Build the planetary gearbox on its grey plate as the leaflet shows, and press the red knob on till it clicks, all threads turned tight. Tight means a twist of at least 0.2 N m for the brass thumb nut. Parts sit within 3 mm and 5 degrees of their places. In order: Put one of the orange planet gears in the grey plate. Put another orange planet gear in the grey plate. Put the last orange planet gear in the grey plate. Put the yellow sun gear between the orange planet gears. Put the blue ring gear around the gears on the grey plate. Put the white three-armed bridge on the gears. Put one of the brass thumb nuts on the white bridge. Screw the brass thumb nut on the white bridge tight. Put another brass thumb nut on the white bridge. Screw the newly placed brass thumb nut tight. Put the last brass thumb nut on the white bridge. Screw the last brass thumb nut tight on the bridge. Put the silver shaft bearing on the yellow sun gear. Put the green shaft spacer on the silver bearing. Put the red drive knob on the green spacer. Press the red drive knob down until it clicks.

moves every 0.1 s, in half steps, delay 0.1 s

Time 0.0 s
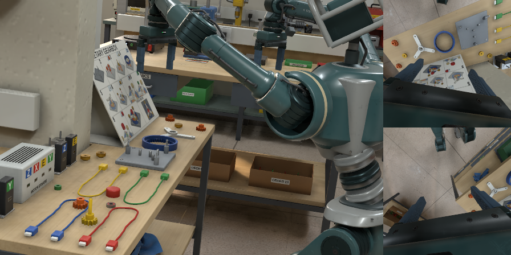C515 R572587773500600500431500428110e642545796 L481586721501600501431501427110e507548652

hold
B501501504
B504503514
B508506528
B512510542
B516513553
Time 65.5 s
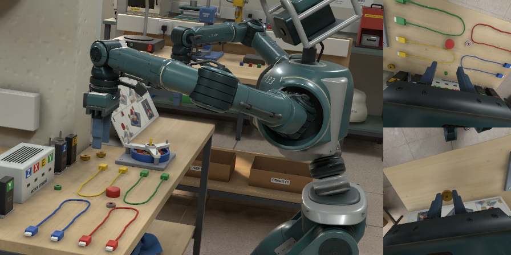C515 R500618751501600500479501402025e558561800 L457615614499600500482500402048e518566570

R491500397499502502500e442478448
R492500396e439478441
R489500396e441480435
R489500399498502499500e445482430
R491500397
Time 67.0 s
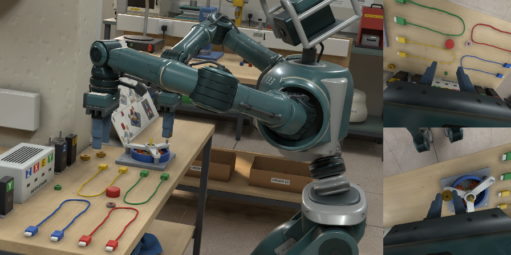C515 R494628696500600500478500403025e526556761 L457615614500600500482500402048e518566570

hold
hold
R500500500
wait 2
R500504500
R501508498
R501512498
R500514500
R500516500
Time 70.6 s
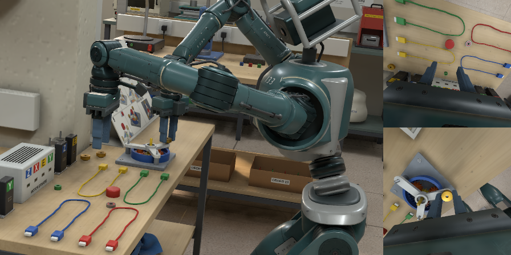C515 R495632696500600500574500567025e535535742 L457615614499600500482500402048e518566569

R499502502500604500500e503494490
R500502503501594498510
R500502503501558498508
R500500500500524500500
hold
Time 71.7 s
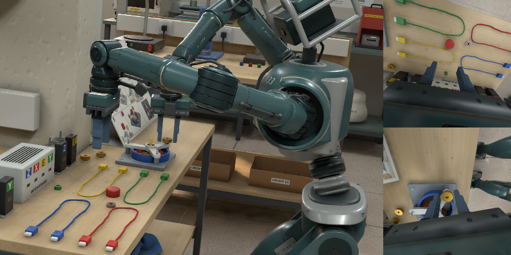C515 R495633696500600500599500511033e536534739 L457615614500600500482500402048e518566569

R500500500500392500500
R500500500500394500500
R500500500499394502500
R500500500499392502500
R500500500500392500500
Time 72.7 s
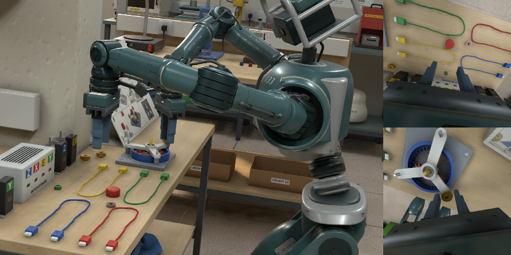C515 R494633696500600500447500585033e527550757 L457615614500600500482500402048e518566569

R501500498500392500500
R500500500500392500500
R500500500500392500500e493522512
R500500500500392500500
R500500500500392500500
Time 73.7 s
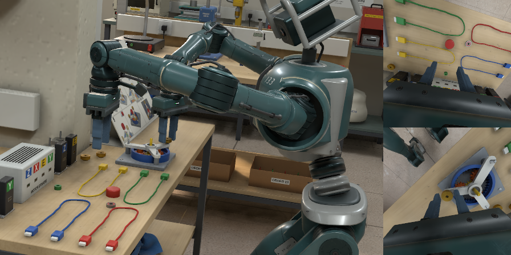C515 R494632696500600500454500411033e523565764 L457615614500600500482500402048e518566569

R500500500500392500500
R500500500500392500500
R500502500500400500500
R500500500500438500500
R501500498500476500500
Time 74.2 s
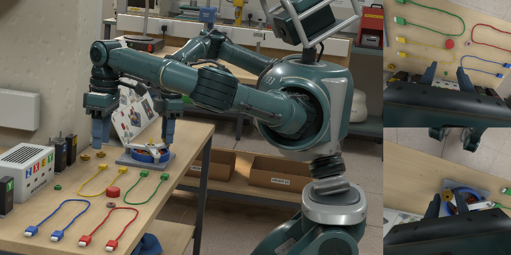C515 R495632696500600500538500408033e522569765 L457615614500600500482500402048e518566569

hold
R500500500500500500467
hold
hold
hold
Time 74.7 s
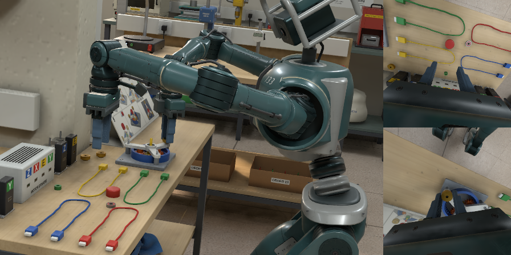C515 R495632696500600500540500409025e522569765 L457615614500600500482500402048e518566569

R500500500500508500500e501494498
R500500500500546500500e504484498
R500500500500586500500
R500500500500604500500
R500500500500606500500
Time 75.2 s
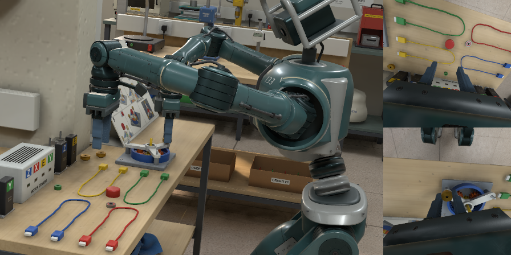C515 R495632696500600500489500401025e522566764 L457615614500600500482500402048e518566569

R500500500500608500500e505480494
R500500500500608500500
R500500500500608500500
R500500500498608499500e506476492
R500500500498608499500
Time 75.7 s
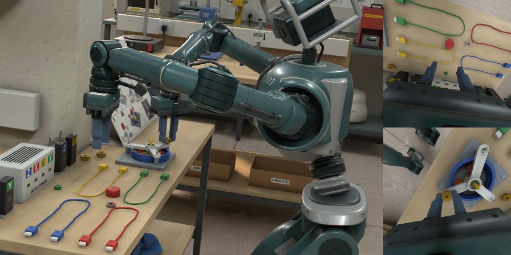C515 R495632696500600500415500447025e523562763 L457615614500600500482500402048e518567570

R500500500500610500500
R500500500501606498500
R500500500501608498500e508472486
R500500500500606500500
R499500502500608500500
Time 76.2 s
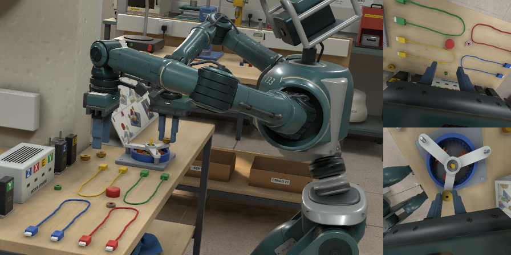C515 R495633696500600500410500544025e525556760 L457615614500600500482500402048e518566570

R499500502501608498500
R499500502501608498500e510470480
R499500502500608500500
R499502502500608500500
R499502502500606500500
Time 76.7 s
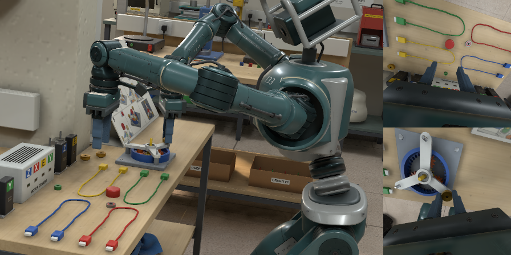C515 R495633696500600500489500599025e528548756 L457615614499600500482500402048e518566569

R499502502500610500500
R499502502500608500500e516468469
R499502502500608500500
R499502502500608500500
R499502502500608500500
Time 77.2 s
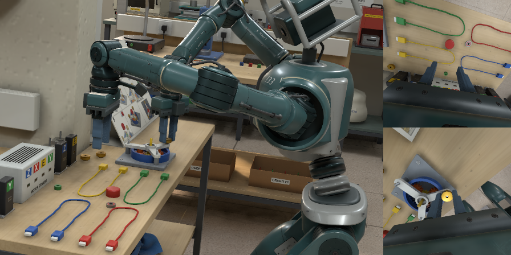C515 R495633696500600500578500563025e532540749 L457615614500600500482500402048e518566569

R499502502500608500500
R499502502501600498510
R499502502501564498508
R499500502502522501500
R500500500
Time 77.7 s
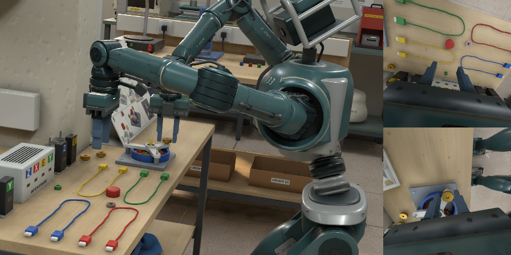C515 R494633696500600500599500489033e536534740 L457615614500600500482500402048e518566570

hold
hold
R501500498498454499500
R501500498498410499500
R499500502500394500500
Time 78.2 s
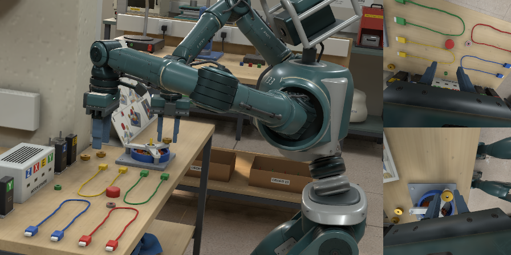C515 R495633696500600500599500512033e535535741 L457615614499600500482500402048e518566570

R500500500500394500500
R500500500500394500500
R500500500499394502500
R500500500499392502500e488526526
R500500500500392500500
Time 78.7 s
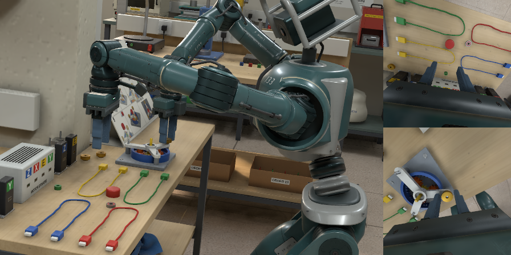C515 R494633696500600500544500590033e530543751 L457615614500600500482500402048e518566569

R500500500500392500500
R500500500500392500500
R500500500500394500500
R500500500500392500500e491524516
R500500500499392502500
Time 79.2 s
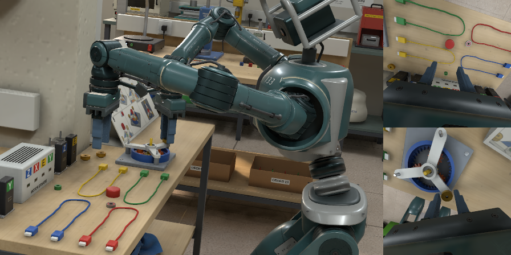C515 R494633696500600500447500585033e527551757 L457615614500600500482500402048e518566570

R500500500499394502500
R500502500500392500500
R500502500500392500500
R501500498500394500500e494520508
R500500500500392500500
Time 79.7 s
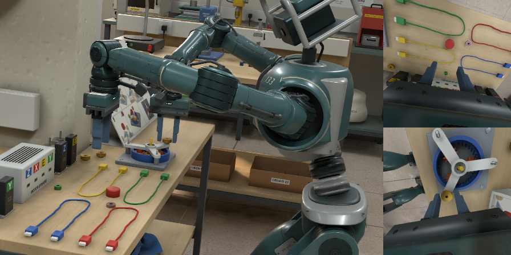C515 R494633696500600500400500501033e524558762 L457615614500600500482500402048e518566569

R500500500500392500500
R500500500500392500500
R500500500500392500500e496516505
R500500500499392502500
R500500500499392502500
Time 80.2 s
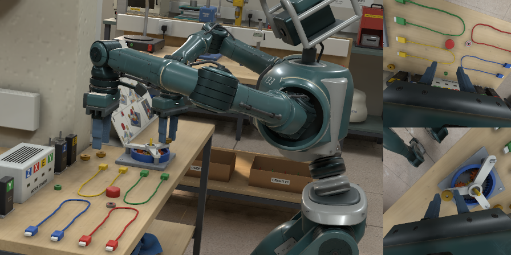C515 R494633696500600500445500416033e523564763 L457615614500600500482500402048e518566569

R500500500500392500500
R500500500500392500500e496514502
R500500500500400500500
R500500500500438500500
R500500500500476500500
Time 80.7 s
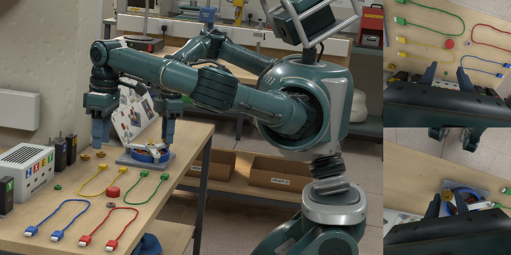C515 R494633696500600500538500408033e522569765 L457615614499600500482500402048e518566570

R500500500
R500500500500500500467
hold
hold
hold
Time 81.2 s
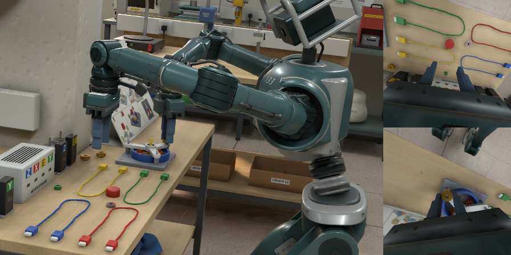C515 R494633696500600500540500409025e522569765 L457615614500600500482500402048e518566569

R500500500502508501500
R500500500502546501500
R500500500500586500500
R500500500500604500500e504480495
R500500500501606498500
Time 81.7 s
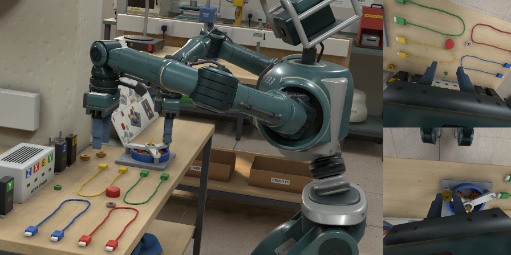C515 R494633696500600500499500400025e522568765 L457615614500600500482500402048e518566569

R500500500501608498500
R500500500500608500500e506478495
R500500500500608500500
R500500500501606498500
R500500500501608498500e506476492
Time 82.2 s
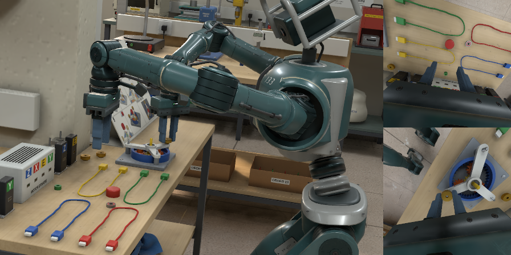C515 R495633696500600500415500448025e523563763 L457615614500600500482500402048e518567569

R500500500500608500500
R500500500500606500500
R500500500498606499500e507476488
R500500500498610499500
R500500500501608498500
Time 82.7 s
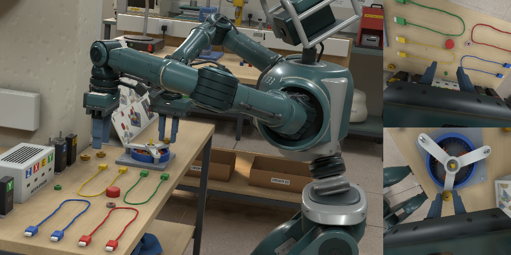C515 R495633696499600500410500544025e525556761 L457615614499600500482500402048e518566569

R500500500501608498500
R500502500500606500500e511472483
R499502502500606500500
R499502502500608500500
R499502502500608500500e513470477
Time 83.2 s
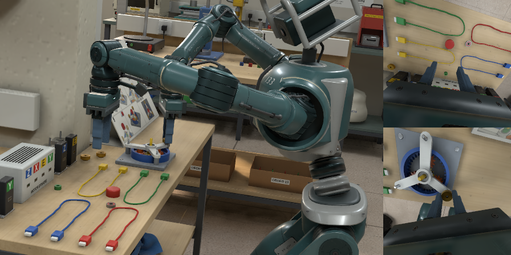C515 R495633696500600500488500599025e527549756 L457615614500600500482500402048e518566570

R499502502500610500500
R499502502500608500500
R499502502500606500500
R499502502500608500500
R499502502500610500500e519468462
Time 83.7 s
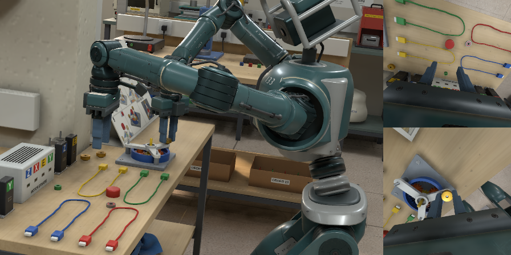C515 R495633696500600500578500562025e531541750 L457615614499600500482500402048e518566570

R499502502500606500500
R499502502500600500510
R499502502501562498508
R499500502501524498500
hold
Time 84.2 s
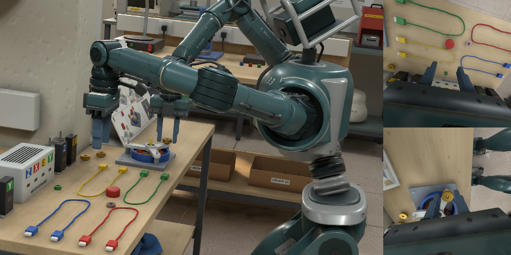C515 R494633696500600500599500489033e535535741 L457615614500600500482500402048e518566570

hold
hold
R501500498500454500500
R501500498500410500500
R500500500499392502500
R500500500499392502500
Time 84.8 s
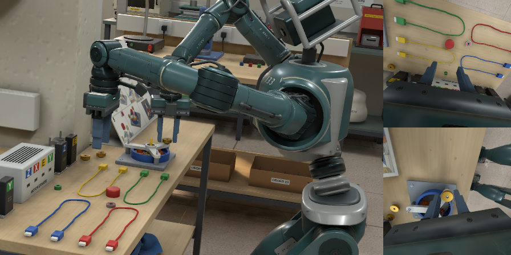C515 R495633696500600500598500521033e534537744 L457615614500600500482500402048e518566570

R500500500500392500500
R500502500500392500500
R500500500500394500500
R500500500500394500500
R500500500500392500500e489526521
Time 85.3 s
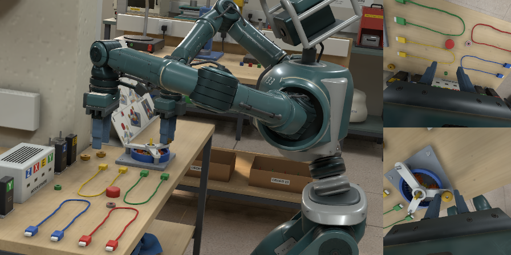C515 R494633696500600500535500594033e529545753 L457615614500600500482500402048e518566569

R500500500500392500500
R501500498499392502500
R500500500499394502500
R500500500500394500500
R501500498500392500500e493522512
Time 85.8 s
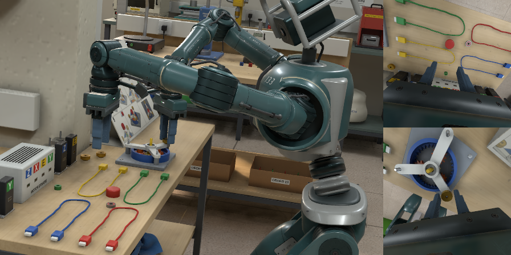C515 R494633696500600500432500573033e525555760 L457615614500600500482500402048e518566569

R500500500500390500500
R500500500500394500500
R500502500500392500500
R500502500500392500500e494520508
R500500500500392500500
